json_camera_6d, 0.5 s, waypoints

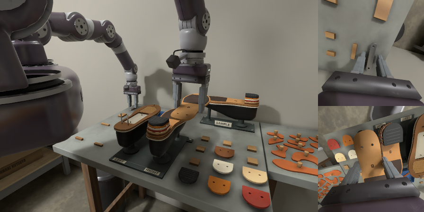R 89 -1 500, 0 95 32, -87 -16 47, 65. L -162 -5 1051, 1 95 32, -93 -11 34, 34. Base. Camera 359, -1 -95 -32
{"right": {"position": [0.089, -0.001, 0.500], "rotation": [-0.494, 0.276, -0.825, -0.869, -0.161, 0.467], "gripper": 0.065}, "left": {"position": [-0.162, -0.005, 1.051], "rotation": [-0.357, 0.303, -0.884, -0.934, -0.107, 0.341], "gripper": 0.034}, "base": [0.000, 0.000, 0.000]}

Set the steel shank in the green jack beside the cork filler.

{"right": {"position": [0.089, -0.001, 0.500], "rotation": [-0.494, 0.277, -0.824, -0.869, -0.162, 0.467], "gripper": 0.055}, "left": {"position": [-0.162, 0.001, 1.054], "rotation": [-0.362, 0.303, -0.882, -0.932, -0.109, 0.345], "gripper": 0.000}, "base": [0.000, 0.000, 0.000]}
